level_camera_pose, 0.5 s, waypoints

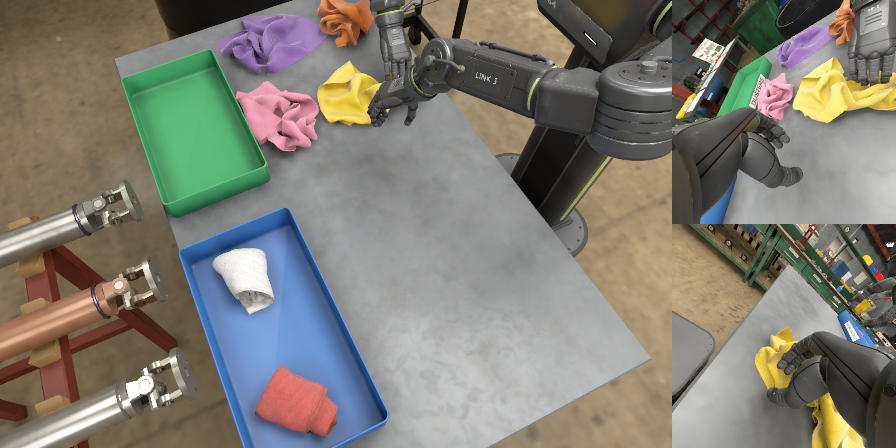R 124 844 858, 2 100 -9, 25 -9 -96, 27, tips 13 19 105, 18 59 105, 3 59 105, -10 60 102, -23 61 92. L 93 736 637, 8 100 -4, 90 -9 -42, 36, tips 13 -15 104, 17 -63 106, 3 -64 105, -10 -64 102, -23 -66 92. Base. Camera 1679, -3 88 48, 100 3 0
R531711464502600491525491404027t500500500i500500500m500500500r500500500l500500500 L523684409508600496590491458036t500500500i500500500m500500500r500500500l500500500 B500500500

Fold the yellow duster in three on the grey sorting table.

R531712465502600492525492404013t500508500i500494500m500490500r500491500l500491500
